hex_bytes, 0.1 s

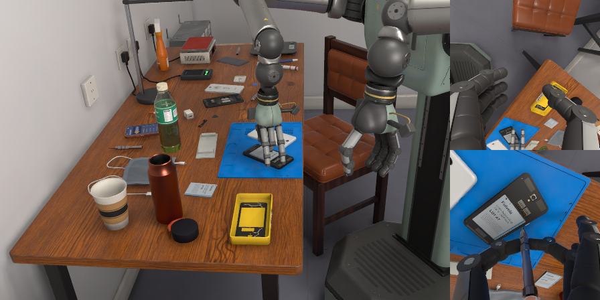R 62 711 1244, -9 100 -3, 28 0 -96, 5, tips 0 -13 129, 23 81 144, 0 10 131, -23 81 144. L 245 553 862, -16 98 -8, -90 -18 -40, 52, tips 0 36 145, 23 -34 146, 0 -34 146, -23 -34 146. Base. Camera 770, -4 49 87, 100 8 0

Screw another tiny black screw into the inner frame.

7F27FC8028437FEAD1FFF80080080080080080080080080080080080080080080080080080095C800800800800800800800800800800800800800800800
